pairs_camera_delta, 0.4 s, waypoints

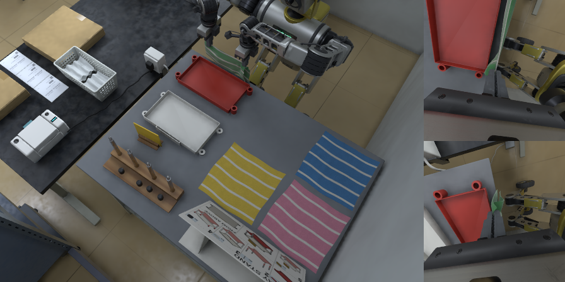R -10 -439 1465, 1 45 89, 59 -72 35, 3. L 144 -337 1414, 1 44 90, 59 -72 35, 2. Base. Camera 1236, -1 -45 -89

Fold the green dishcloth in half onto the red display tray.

R: position x=-11 y=+23 z=+12 rotation rx=+1.3 ry=+0.5 rz=-0.2 grip=+3 | L: position x=-10 y=+23 z=+12 rotation rx=+1.0 ry=+0.9 rz=-0.4 grip=+3 | base forward=+0 left=+0 turn_left=+0.0
